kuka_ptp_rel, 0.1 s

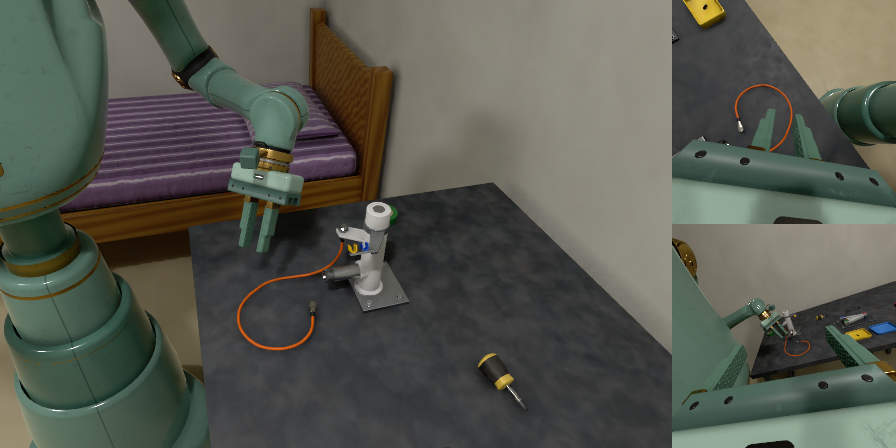R joints -10 48 -18 132 129 -51 124, 269 -87 339, 12 99 -7, 99 -12 -10, 110. L joints -32 17 26 124 -152 94 -97, 252 334 134, 39 -39 -84, -81 -57 -11, 25. Torso joints 495. Camera 801 178 624, -68 38 -62, 45 89 5

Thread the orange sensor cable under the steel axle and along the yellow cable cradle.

R: PTP_REL {A1 0.03, A2 0.05, A3 0.03, A4 0.07, A5 0.00, A6 0.04, A7 0.07}
L: PTP_REL {A1 0.50, A2 2.16, A3 -4.44, A4 -1.68, A5 -2.30, A6 -2.12, A7 4.26}
